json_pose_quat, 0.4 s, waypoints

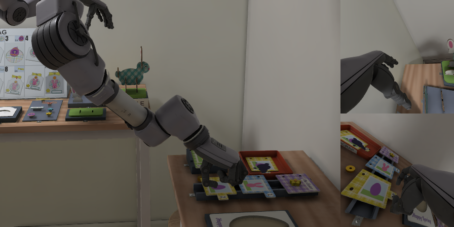R 233 -568 45, 4 -4 -100, 68 -73 6, 17, tips 15 24 108, 23 69 110, 5 44 74, -11 40 66, -27 38 59. L 593 425 282, 0 0 -100, -100 0 0, 96, tips 15 12 123, 26 -105 124, 5 -106 125, -16 -106 122, -40 -102 103. Base. Camera -656 -1325 609, 65 69 -31, 73 -68 0
{"right": {"position": [0.233, -0.568, 0.045], "rotation": [0.027, 0.930, 0.367, 0.010], "gripper": 0.017, "thumb": [0.015, 0.024, 0.108], "index": [0.023, 0.069, 0.110], "middle": [0.005, 0.044, 0.074], "ring": [-0.011, 0.040, 0.066], "little": [-0.027, 0.038, 0.059]}, "left": {"position": [0.593, 0.425, 0.282], "rotation": [0.001, -0.707, 0.707, 0.000], "gripper": 0.096, "thumb": [0.015, 0.012, 0.123], "index": [0.026, -0.105, 0.124], "middle": [0.005, -0.106, 0.125], "ring": [-0.016, -0.106, 0.122], "little": [-0.040, -0.102, 0.103]}, "base": [0.000, 0.000, 0.000]}

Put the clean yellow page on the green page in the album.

{"right": {"position": [0.232, -0.570, 0.017], "rotation": [0.029, 0.930, 0.367, 0.012], "index": [0.023, 0.068, 0.110], "ring": [-0.011, 0.040, 0.065]}, "left": {"position": [0.593, 0.424, 0.282]}}
